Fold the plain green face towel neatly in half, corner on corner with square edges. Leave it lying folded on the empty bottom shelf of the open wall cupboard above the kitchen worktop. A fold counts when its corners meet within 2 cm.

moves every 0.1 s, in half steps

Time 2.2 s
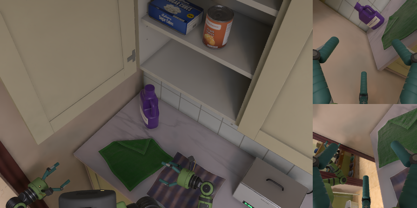C552 R519837411414515549550541576102e550858323 L403824400563510577567542439102e374874315

R500500500500500500497
R496502505498502499500 L505504507499502502500
R493506512497506498489 L512510514498502503490
R485516529491512495500 L524524534495506509500
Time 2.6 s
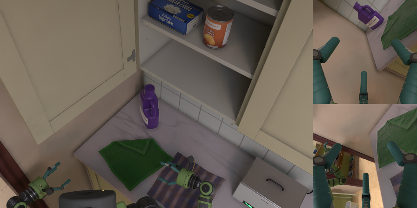C552 R519837412415516550551542575092e550858323 L403824401564511576566542438100e374874315

R475526549486522492488 L538540555492510514482
R464538568481530488500 L554558580488514519500
R456546582477538484487 L567572599484518523489
R451550591472542483500 L576580610483520528500e513476600
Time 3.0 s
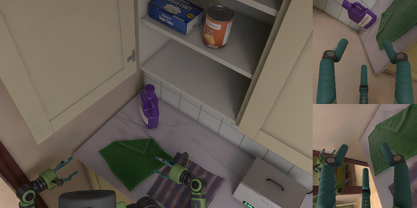C552 R513843423425528560565545561069e552857324 L412833414568522570557544431073e374872324

R449552595472546483488 L581584614482522529489e520468607
R448552596472546483500e538488578 L584584617481522531500e526462612
R446552595474546482489e526502607 L584584617481522531491e531454613
R446550595475544483500 L581586614482520529500e536448610
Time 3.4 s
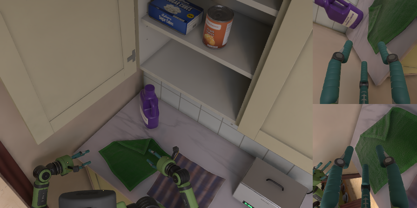C552 R504852437444544570581546536049e557855335 L424846432571539558541544420055e377866341

R450552593477544484495 L579588610483520528495e544446603
R455558589481538485500 L572590602486516525500e549448589
R459566582484530488500 L565590592490512520500
R463570573489520491500 L553588575495508513500
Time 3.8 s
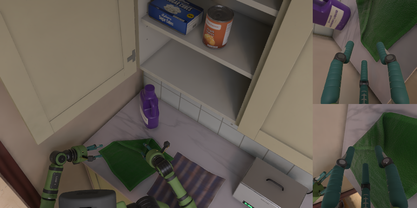C552 R497861451462555574589542515045e555858355 L435860449570552548528542414051e384858356

R469570559494512495500 L543582559497504508500
R474562546 L531568545
R481548531 L521550532
R488532519 L512530520
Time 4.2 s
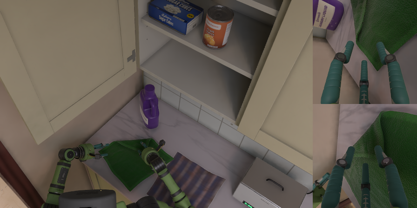C552 R493871458465557574591541511045e549862361 L440871456570554547526542413051e390855361

R493516509
L503506502
hold
L500502500
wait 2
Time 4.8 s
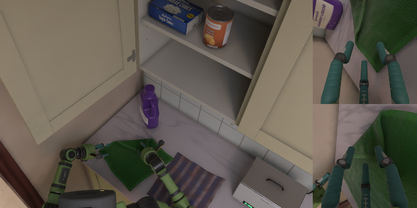C552 R492872459465557574591541511045e548863362 L441872457570554547526542413051e391855362

R502502501 L499502502
R502506501 L496506502
R502510501 L493510502
R502514501 L492512504
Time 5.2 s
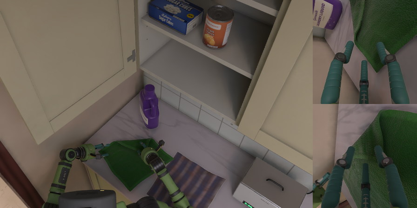C552 R492873459465557574591541511045e548863362 L440873457570554547526542413051e391855362

R502514501 L492514504
R501514498 L492514504
R501514498 L492514504
R501514498 L492514504
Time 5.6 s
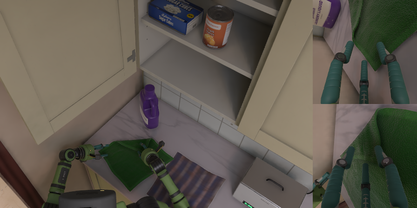C552 R493875459465557574591541511045e548864361 L439875457570554547526542413051e391855362

R502512501 L492514504
R502512501 L493514502
R502514501 L496514502
R500514500 L497514500
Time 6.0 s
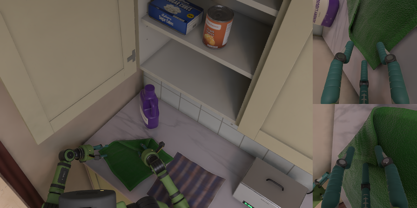C552 R493877459465557574591541511045e547864360 L438877458570554547526542413051e391854362

R500514500 L500514500
R500514500 L500514500
R500514500 L500514500500500500497
R500514500 L500514500
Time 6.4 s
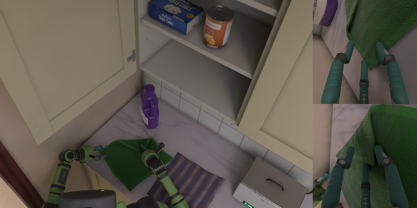C552 R493879459465557574591541511045e547865359 L438879458570554547526542413047e391855362

R500516500500500500497 L500516500
R500500500 L500500500
hold
R500498503
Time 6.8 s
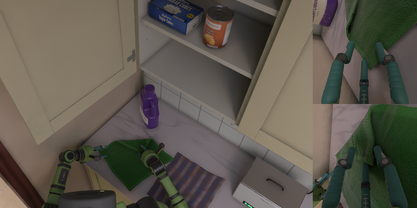C552 R493879459465557574591541511042e547865359 L438879458570554547526542413047e391855362

hold
hold
hold
R500502500500500500495 L500508500500500500494
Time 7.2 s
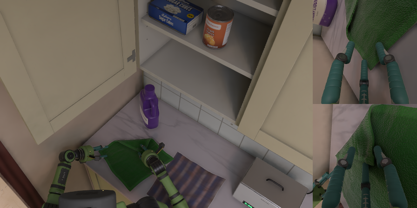C552 R493879459465557574591541511042e547865359 L438879458570554547526542413047e391855362

R500504500500500500490 L498514499500500500490
R501506498 L498516499
R501506498500500500493 L497514498500500500490
R501506498 L496514499499500502490
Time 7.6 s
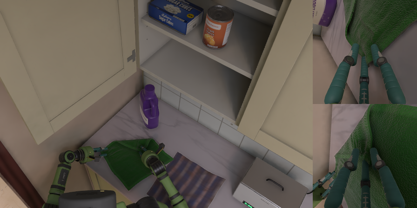C552 R493880459465557574591541511026e547865358 L438880457570554547526542413027e391855361

R503504500500500500495 L496512499499500502493
R501504498 L496514499
R500504500500500500494 L496512499499500502493
R500504500
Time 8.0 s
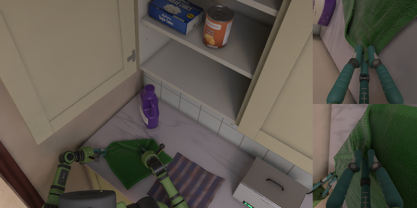C552 R493880459465557574591541511015e547865358 L438881457570554547526542413014e391855361

R500504500500500500492 L497512500499500502493
R500506500500500500493 L496514499499500502493
R500506500500500500495 L497512500
R500506500 L497514500
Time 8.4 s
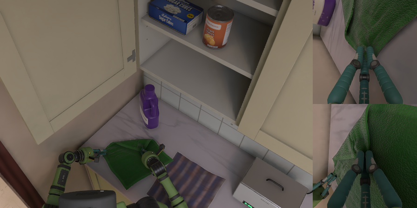C552 R493881458465557574591541511005e547865357 L437881457570554547526542413008e391855361

R500506500
hold
L497514500
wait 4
R499504504
hold
hold
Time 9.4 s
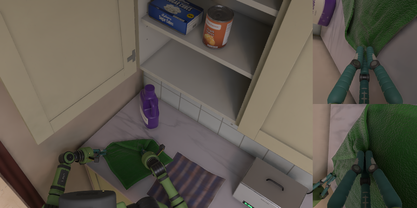C552 R493881458465557575591541511005e547865357 L437881457570553547526542413008e391856361

hold
R501496508 L498506499498502503500
R503484515498502499500 L502494497498504503500
R507464526 L507472495498508503500
R513442535498504499500 L515446491498512503500
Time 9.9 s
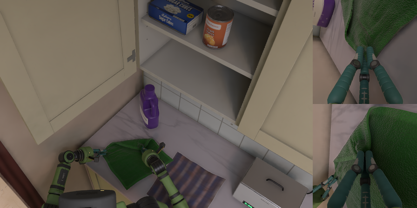C552 R494879461466558574591541510005e547865359 L438880457571555545524542412008e390855361

R519422543500506500500 L524418483499516502500
R525412550500506500500 L531406473499518502500
R532410556 L539406460499518502500e499486512
R541416558500504500500 L548414449499518502500
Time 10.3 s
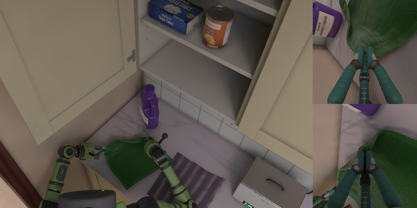C552 R498865469468558575591541507005e548861369 L443866452574556538515541410008e389852364

R549428551 L554426438500520500500
R554440538 L556440432500520500500
R557460512500502500500 L554464428498522499500
R557484486502500497500 L550486430495520496500
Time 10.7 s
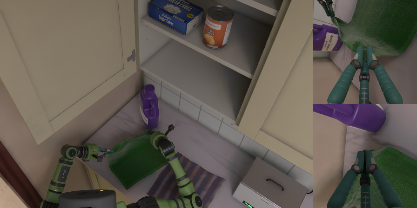C552 R506856474469558575591541507005e552855376 L451857442577556530506541409008e389852363

R556512458503498492500 L546514435489518494500
R554534441505494487500 L543532439482514491500
R548544436506490482500 L535544446477508490500e520530475
R540546442506488479500 L530546452474502487500
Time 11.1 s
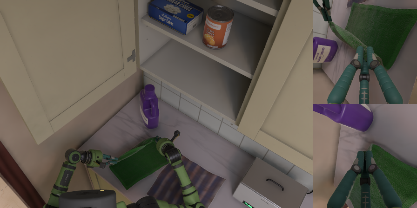C552 R514861466470558576593534511005e556856365 L458861433582554520501533405008e391856360

R529538457506488482500 L523538464477500490500
R521528470505490487500 L516528477481498492500
R512518484 L507518488
R506510492
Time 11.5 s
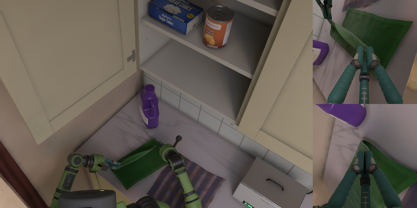C552 R517865461470558576595527517005e557856356 L460866429584553515503523403008e393859358

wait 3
L500500500
hold
R500500500
R500498497
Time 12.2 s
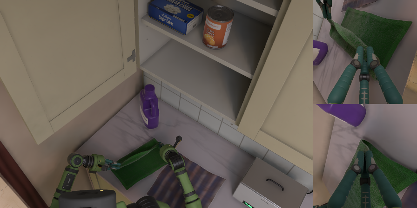C552 R518866460470558576595527517005e557856355 L460866429584553515503523403008e393860357

hold
hold
R500500500
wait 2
R504504495 L502504497502502501500
R507508491499502502500 L505508491504504501500
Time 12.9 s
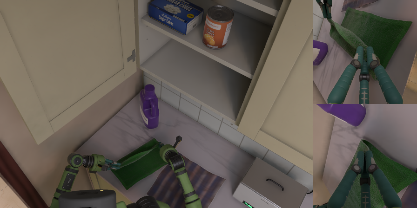C552 R518866460470558576595527517005e557856355 L461866429584553515503523403008e393860357

R514518478498504506500 L511516483510506503500
R521524470495508509500 L516524477515508504500
R527530463496508512500e494508447 L519530472519510505500
R529534459495510513500e493506441 L521532470521512506500
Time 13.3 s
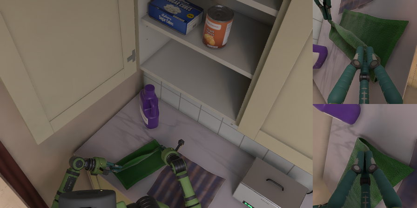C552 R520869456470558576594531513005e557857349 L463869426583553515499529404008e393862355

R529536459495510513500 L522532469521512506500
R528534461495510513500 L521530470519512505500
R523528467496508512500 L517526475516508505500
R517520475 L512520481512506504500
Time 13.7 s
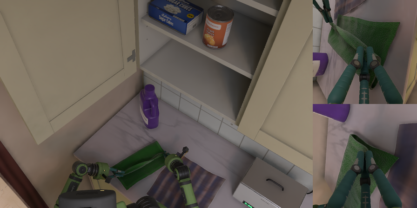C552 R525874450470558576592538508005e555858340 L466874421582554516492539408008e393865351

R511512486
R505506494499502502500 L504506495
L501502498501502498500
hold
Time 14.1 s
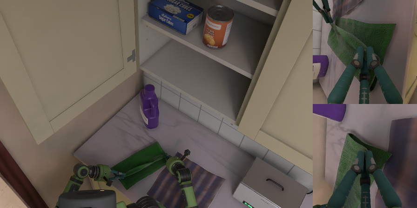C552 R526876448470558576591540506005e555858338 L467876420582555517490542410008e393866349

R500500500
hold
R500500500500500500507 L500500500500500500497
R502498497502500501500 L500498500499500502504
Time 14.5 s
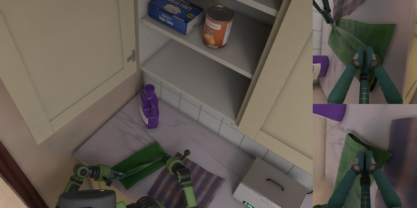C552 R526876448470558576591540506006e555858338 L467876420583554516490542410007e393866349

R504498495502500501512 L500498500500500503511
R505494494 L502494501
R504490495500500503519 L502490501502500501528
R502482497 L502482501
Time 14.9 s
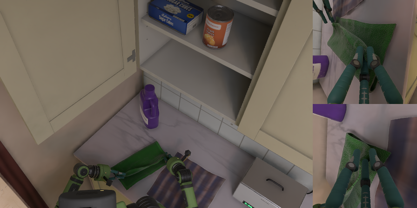C552 R527875448469557576591541506029e555858337 L467875420582555516490542410014e393866350

R500474500500498500518 L500472500500500500533
R499456502500494500500 L494454498e500494510
R496444505500492500508 L488438496500500497518
R490444513500492500500 L478426496501500496500
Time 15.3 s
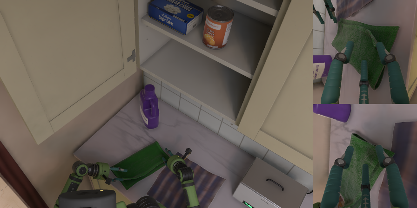C552 R527869448467557575591541508053e557856338 L466869420582555517490542410057e393865351

R481456521500492500504 L466420498501500493527
R471476531 L452420503501500488500
R464496536 L444426507501502486517
R470506532 L448442508503502487500
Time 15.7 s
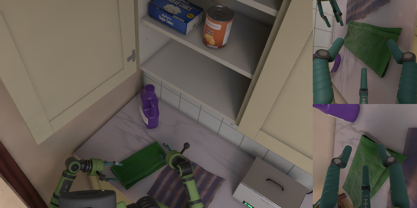C552 R523864452465557574590541511057e559854345 L460857420585550517492543410091e389862353

R476508524 L459456506503502490500
R486506515 L478474503
L490486500501500496500
L497494500
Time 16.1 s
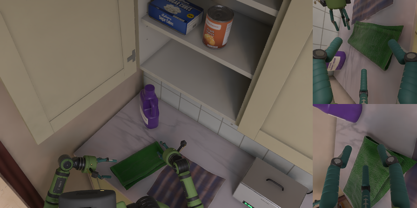C552 R520865455465557574590541511057e559855349 L455851420587546517494545411092e386861354

hold
hold
R500502500500496500500
R501504498500490500500
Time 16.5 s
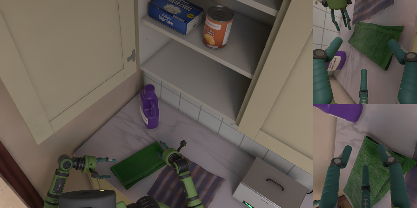C552 R520865455464557574590541512057e559855349 L455851421587546517494545411092e386861354

R505506497501478498500
R508508496502468497497
R511510496502460497500
R509512495502456497495
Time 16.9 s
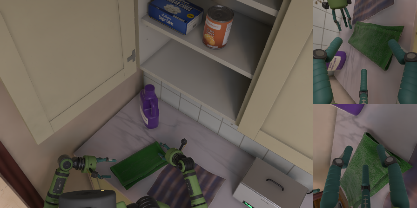C552 R521867454453557567588540528052e561852349 L455851420587546517494545411092e386861354

R512512494502454497500
R511512493502454497500
R511512493504452498500
R511512493504452498497
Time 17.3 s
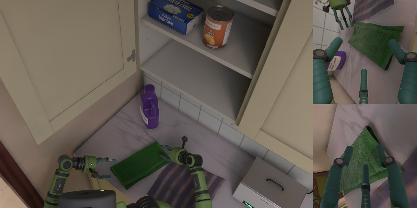C552 R523869453438557554578538549050e564849353 L455851420587546517494545411092e386861354

R511512493504452498500
R511512493505454497500
R511514493502456497500
R511516493502458497500
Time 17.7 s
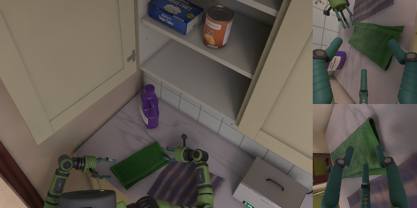C552 R524871452427557538564536568049e564846360 L455851420587546517494545411092e386861354

R509522495502464497500
R507526495501472498500
R502530497501480498500
R501532498500484500500
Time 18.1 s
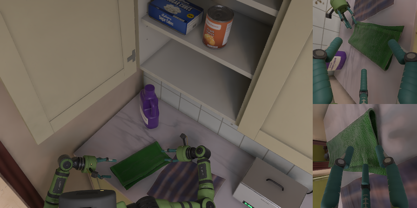C552 R525875451423557527553535577049e564845366 L455851421587546517494545411092e386861354

R500526500500488500500
R500520500500492500491
R503514500
R503510500500498500484
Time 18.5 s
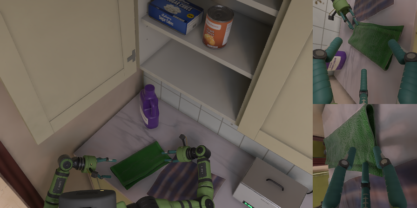C552 R525878451422557524549535580036e563845368 L455851421587546517494545411092e386861354

R504506498
R504504498500500500490
R504506498500500500490
R503506500500500500490
